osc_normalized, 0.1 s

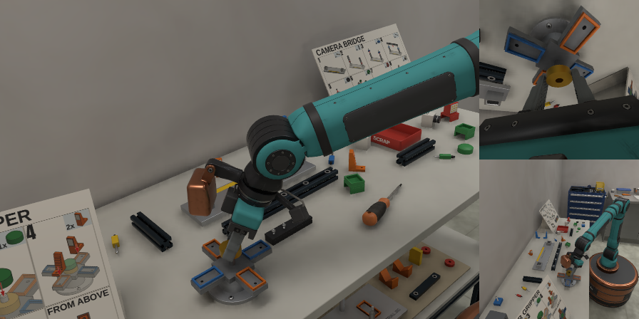R 448 623 97, 28 30 -91, -73 69 0, 41. Camera -116 944 620, 75 -47 -47, -57 -81 -9

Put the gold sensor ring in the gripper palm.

[0.002, 0.000, -0.014, 0.000, 0.000, 0.000, 0.98]
